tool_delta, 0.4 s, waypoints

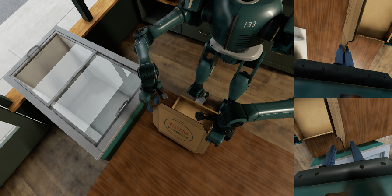R -123 740 318, -5 97 -26, -55 -24 -80, 39. L 107 741 153, -22 96 -14, 56 24 79, 2. Base. Camera 1800, -18 88 43, 98 20 0

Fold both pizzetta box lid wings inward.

R499500500500500500461 L500500500500500500498
